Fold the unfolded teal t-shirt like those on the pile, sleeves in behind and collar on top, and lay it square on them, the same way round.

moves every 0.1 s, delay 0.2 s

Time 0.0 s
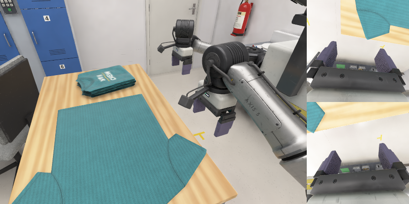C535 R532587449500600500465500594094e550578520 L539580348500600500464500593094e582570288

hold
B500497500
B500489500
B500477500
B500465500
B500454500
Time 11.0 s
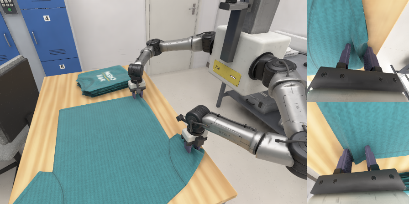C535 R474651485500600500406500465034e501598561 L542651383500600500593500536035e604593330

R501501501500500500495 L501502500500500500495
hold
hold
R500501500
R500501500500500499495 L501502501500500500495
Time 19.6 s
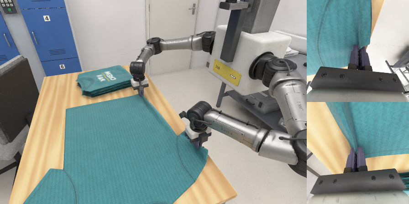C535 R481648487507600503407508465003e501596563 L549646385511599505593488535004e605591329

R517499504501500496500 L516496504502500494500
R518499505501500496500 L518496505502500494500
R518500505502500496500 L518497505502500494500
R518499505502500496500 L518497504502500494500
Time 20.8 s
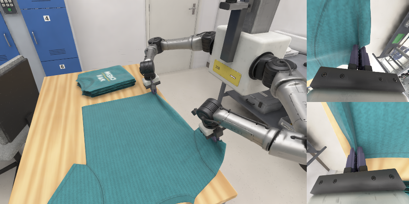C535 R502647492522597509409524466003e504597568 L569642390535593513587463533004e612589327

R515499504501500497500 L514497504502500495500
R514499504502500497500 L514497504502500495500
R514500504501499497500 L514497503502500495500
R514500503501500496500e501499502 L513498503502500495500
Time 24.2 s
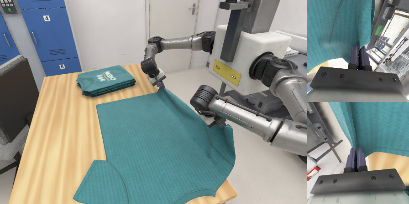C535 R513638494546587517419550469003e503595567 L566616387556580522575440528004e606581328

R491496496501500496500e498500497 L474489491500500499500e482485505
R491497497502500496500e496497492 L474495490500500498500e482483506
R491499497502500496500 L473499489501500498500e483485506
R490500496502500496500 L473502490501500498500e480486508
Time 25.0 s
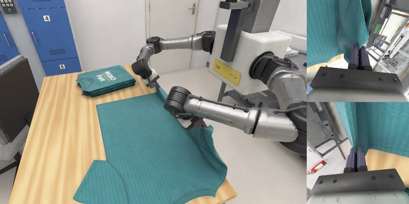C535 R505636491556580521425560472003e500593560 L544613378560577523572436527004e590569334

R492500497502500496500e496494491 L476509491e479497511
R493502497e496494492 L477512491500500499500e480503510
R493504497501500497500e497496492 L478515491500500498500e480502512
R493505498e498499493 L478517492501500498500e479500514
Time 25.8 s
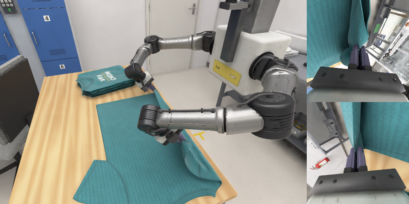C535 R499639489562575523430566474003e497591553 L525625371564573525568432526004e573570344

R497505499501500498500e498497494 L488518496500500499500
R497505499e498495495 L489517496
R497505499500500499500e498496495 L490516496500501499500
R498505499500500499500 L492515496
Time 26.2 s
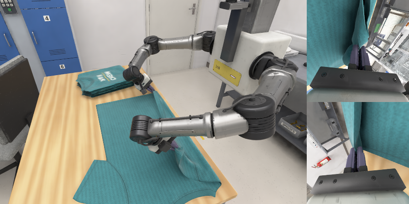C535 R498641488564573524432568475003e496590551 L519633369565572525567430526004e567575348

R499504500 L493514497
R499504500501500499500 L493514498
R499504500501500499500 L494513498500500500500
R499504500 L495513498
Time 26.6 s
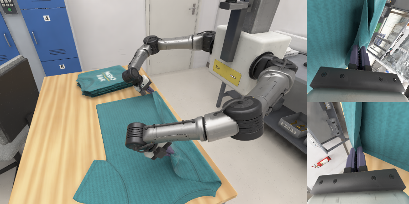C535 R497643488565572524432569475003e496590550 L516639368566571525566430525004e563580351

R499504500500500499500 L496512498
R500504500 L497511499
R500503500500500499500 L498510499
L498506500
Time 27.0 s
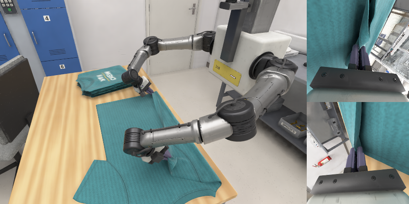C535 R497645488566571525433570475003e496591549 L514644367566571525566430525004e561584354

L499502500
hold
hold
hold
R500500500
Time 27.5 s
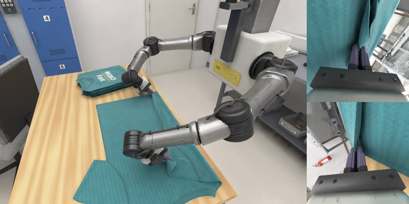C535 R497645488566571525433570475003e496592549 L514645367566571525566430525004e560585354

R500500500500500500514 L500500500500500500503
R500500500500500500504 L500499500
R500500500500500500506 L500499500500500500505
R499499500 L499499500
R499499499500500500506 L499499500500500500507
R498498499 L499499500
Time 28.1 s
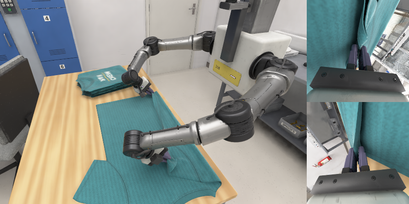C535 R497645488566571525433570475009e496592549 L514645367566571525566430525008e560585354

R498499499500500501507 L499499499500500501506
R498499499 L498499499
R498499499500500501507 L498498499500500501508
R497498499499500501500 L497498499499500501500
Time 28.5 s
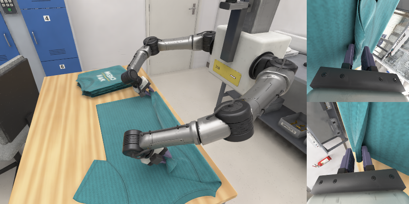C535 R496645487565572525433570475022e496591549 L513645366565572525567430525021e560584354

R496499499499500502508 L496499499499500502508
R496499498499500503500 L495499499499500503500
R494499498499500504504 L494499498499500505503e498494500
R492499497498500506500 L492498496498500506500
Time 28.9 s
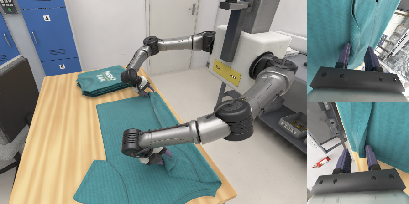C535 R494644487563574524431567474037e496591549 L512644366563574524569432526037e560584355

R490499496497500508500 L489499495497500507500
R488499495496500509500 L486500495497500509500
R486498495496500509500 L484499495496500510500
R484498494497500510500 L483498494496500510500
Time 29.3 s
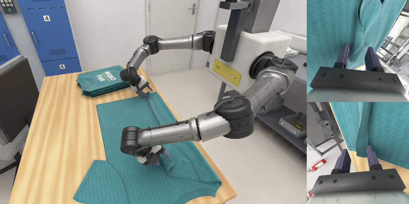C535 R490644485555581521424559472041e496589549 L507644364555581521575441528041e560581355

R483498494497500510503 L484497494496500510504
R483498493496500510500 L486496494497500510500
R483497493496500510504 L489495495496500510505
R482495493496500511500e499489500 L491494496496500511500
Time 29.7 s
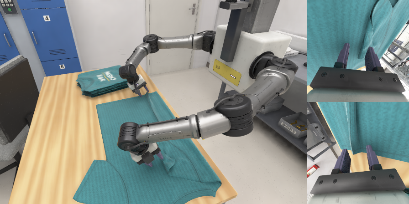C535 R483643483543589516417546469041e495587549 L501642362543589517583454531041e560579355

R481492493495500512504e499489500 L491492497496500512500e510487491
R481489493495500512500 L492489497496500512500e511484490
R481488492496500512500 L493486498495499511500
R481487493496500511500 L494485497496499511500
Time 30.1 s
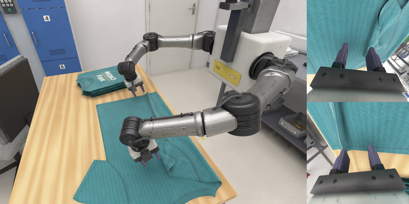C535 R476640480528595510411530466046e495583549 L497639360528595511589470533046e563574351

R482486492496500510500 L494484497496500510503
R482485493496500510500 L495484498497500510500
R483486493497500509503 L495483499497500509504
R484486494497500509500 L497484499497500508500
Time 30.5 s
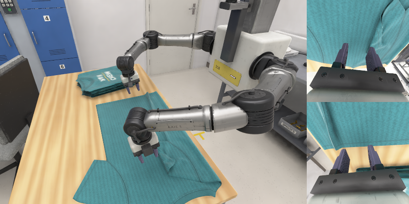C535 R468634477514599505407515465046e495580548 L495633360514599505592485535047e568569348

R485486493497500508500 L497485499497500508500
R486486494497500507500 L498485499497500507500
R490491496498500505500 L499489499498500505500
R495496498 L499494500
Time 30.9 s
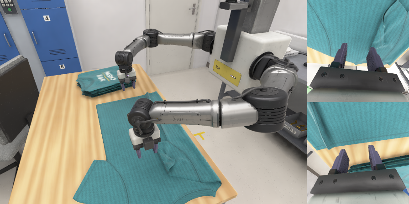C535 R462628474502600501407502465049e495577547 L494626359502600501593497536050e572565345

R499499500
hold
hold
R507501503
R514501506e503497512
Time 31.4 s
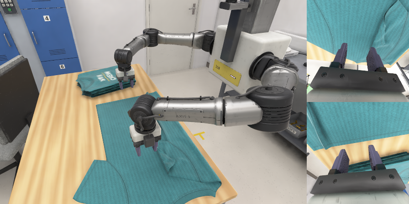C535 R461627474500600500406500465049e495577547 L493625359500600500593500536050e572565345

R519502508e503497513
R520503507500500500503
R521504507
R521504507
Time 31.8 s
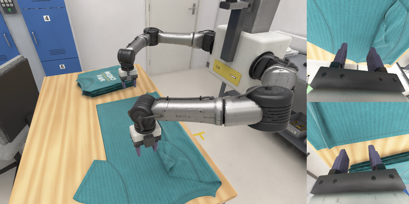C535 R466628476500600500406500465049e496576552 L493625359500600500593500536050e572565345

R520505508
R520507508
R520508508
R520509508
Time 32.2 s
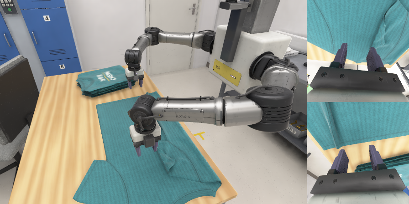C535 R475630479500600500406500465052e497577558 L493625359500600500593500536050e572565345

R519509507
R517510506500500500503
R516512506e503502508
R515514506
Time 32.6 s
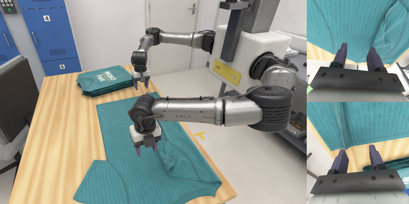C535 R483633482500600500406500465052e499580562 L493625359500600500593500536050e572565345

R514516505
R512518504
R509520504
R505519503
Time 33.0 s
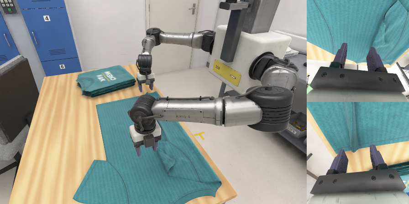C535 R489639484500600500406500465055e500582564 L493625359500600500593500536050e572565345

R502517501
R499515499
R496512498
R494507498
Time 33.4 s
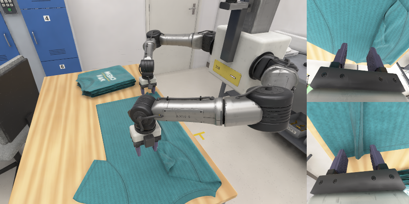C535 R491647485500600500406500465055e500586564 L493625359500600500593500536050e572565345

R489503496
R484501494
R482501493 L500500500
R483500493
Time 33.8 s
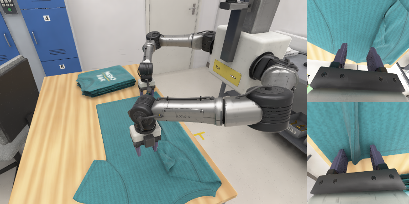C535 R487650484500600500406500465055e499587562 L493625359500600500593500536050e572565345

R484500494
R484500494
R484500494e496496489
R484499494
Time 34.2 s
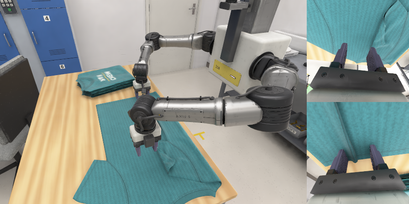C535 R480650481500600500406500465055e498587558 L493625359500600500593500536050e572565345

R483498493
R482497493
R481492493
R481487492500500500497
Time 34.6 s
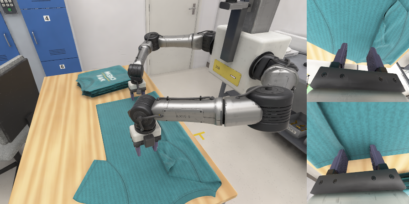C535 R473649478500600500406500465055e497586554 L493625359500600500593500536050e572565345

R481485492
R482485492
R484485493
R485485494
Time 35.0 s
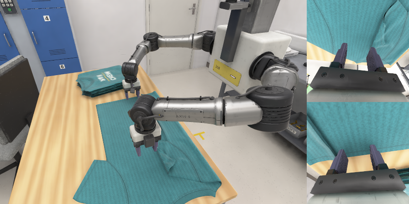C535 R466644475500600500406500465052e495584549 L493625359500600500593500536050e572565345

R486485494
R486485495
R487485494500500500497
R488485495
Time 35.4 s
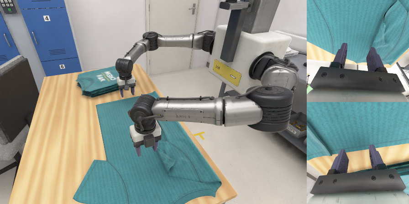C535 R459638473500600500406500465052e494582545 L493625359500600500593500536050e572565345

R490486495
R492488496
R495492498
hold
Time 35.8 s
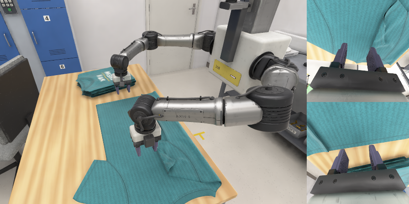C535 R455632470500600500406500465049e494579541 L493625359500600500593500536050e572565345

hold
hold
hold
hold
R499500501 L499500501 B500500501
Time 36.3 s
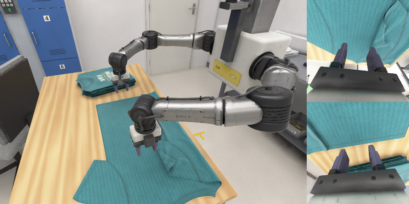C535 R454631470500600500406500465049e494579541 L493625359500600500593500536050e572565345

R499500505500501500500 L496500504500501500500 B500500504
R499500509500502500500e501496508 L493500507500502500500 B500500508
R500500514500502500500 L490500510500503500500e490496509 B500500512
R500500518500503500500 L488500513500503500500e487497511 B500500515
R500500521500504500500 L485499516500503500500 B500500518
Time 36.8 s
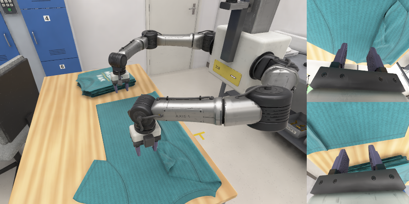C535 R453631470500600500406500465049e493578541 L493625359500600500594499535050e572564346

R499500523500504500500 L484500518500504500500 B500500520
R499500524500504500500 L483500520500505500500 B500500522
R500501525500504500500 L482500520500505501500 B500500522
R500500525500504500500 L482500519500504501500 B500500522
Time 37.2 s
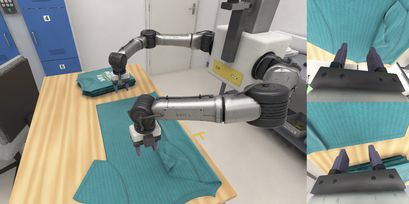C535 R453631470500600500406500465049e490578543 L493625359501600500594499535050e573565349

R499500524500504500500 L483500518500504500500 B500500521
R499500521500504500500 L485500516500503500500 B500500519
R500500518500503500500 L487500514500503500500 B500500516
R500500514500503500500 L490500511500503500500e490498510 B500500513
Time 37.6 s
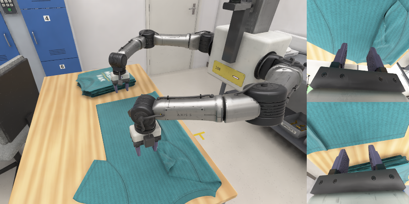C535 R454631470500600500407500464049e488578544 L493625359500600500593500536050e574566352

R500500510 L493500508 B500500509
R500500505 L496500504 B500500505
hold
L500500500
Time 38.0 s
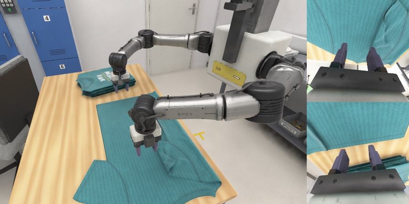C535 R454631470500600500407500464049e487578544 L493625359500600500593500536050e574566354

hold
hold
R494500498 L500500500
R489500496
R485501494
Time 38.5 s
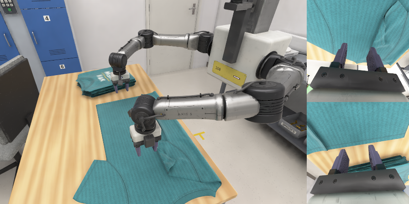C535 R453631470500600500407500464049e487578544 L493625359500600500593500536050e574566354

R484502494
R482503493
R481504493
R480505492
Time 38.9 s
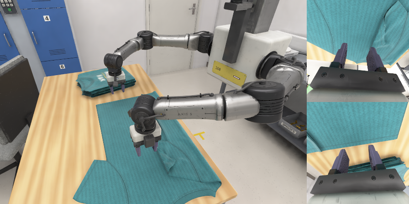C535 R446632467500600500407500464049e486579538 L493625359500600500593500536050e574566354

R480506493500500500497
R481507493500500500497
R481508493
R482509493
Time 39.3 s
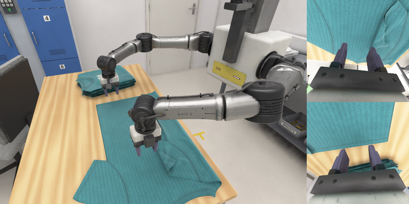C535 R438634464501600500407501464049e485581530 L493625359500600500593500536050e574566354

R483509493
R484510493
R485511494
R487512495
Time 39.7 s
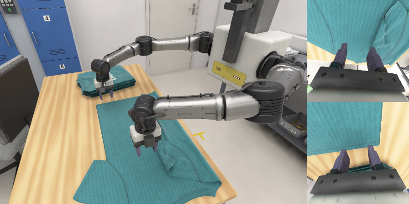C535 R431638461501600500407500464046e485583522 L493625359500600500593500536050e574566354

R488513496
R490515496
R492515497
R493514497
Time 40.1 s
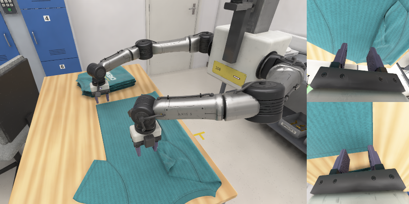C535 R426643460500600500407500464046e486587514 L493625359500600500593500536050e574566354

R494512498
R497507499
R499502500
hold
